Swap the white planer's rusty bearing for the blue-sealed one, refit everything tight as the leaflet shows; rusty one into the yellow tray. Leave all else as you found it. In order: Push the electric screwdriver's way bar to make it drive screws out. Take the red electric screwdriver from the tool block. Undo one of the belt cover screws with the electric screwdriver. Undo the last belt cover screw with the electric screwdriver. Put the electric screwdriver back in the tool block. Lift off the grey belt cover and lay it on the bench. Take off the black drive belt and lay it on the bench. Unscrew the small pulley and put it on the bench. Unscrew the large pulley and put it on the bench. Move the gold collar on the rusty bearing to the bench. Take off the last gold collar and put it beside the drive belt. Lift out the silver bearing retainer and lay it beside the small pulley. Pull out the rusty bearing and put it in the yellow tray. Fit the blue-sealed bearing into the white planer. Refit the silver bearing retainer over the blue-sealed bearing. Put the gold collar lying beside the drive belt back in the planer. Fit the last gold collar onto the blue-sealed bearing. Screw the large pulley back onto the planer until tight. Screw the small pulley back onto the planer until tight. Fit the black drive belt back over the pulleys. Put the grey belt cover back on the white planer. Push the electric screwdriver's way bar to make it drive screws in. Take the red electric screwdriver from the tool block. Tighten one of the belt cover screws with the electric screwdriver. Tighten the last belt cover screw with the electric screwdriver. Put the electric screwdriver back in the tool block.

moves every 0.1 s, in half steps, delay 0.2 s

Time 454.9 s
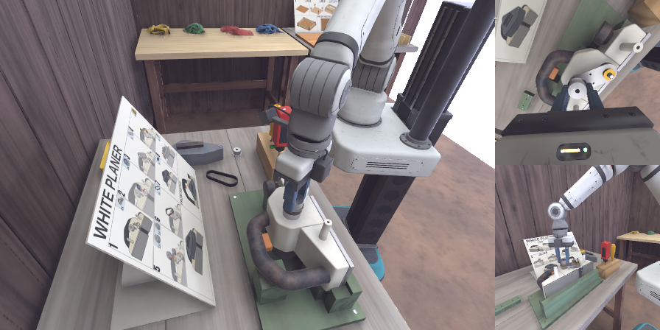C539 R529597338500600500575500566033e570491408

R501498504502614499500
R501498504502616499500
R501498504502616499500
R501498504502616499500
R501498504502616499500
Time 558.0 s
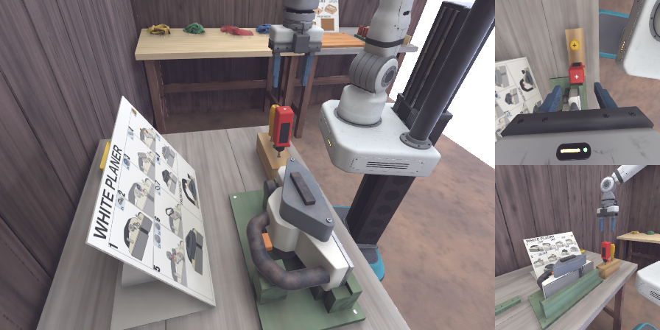C539 R529566409500600500597500522064e599470459

hold
hold
hold
hold
hold
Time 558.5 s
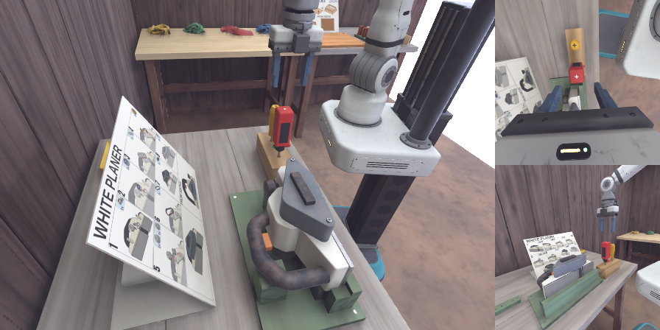C539 R529566409500600500597500522064e599470459

done
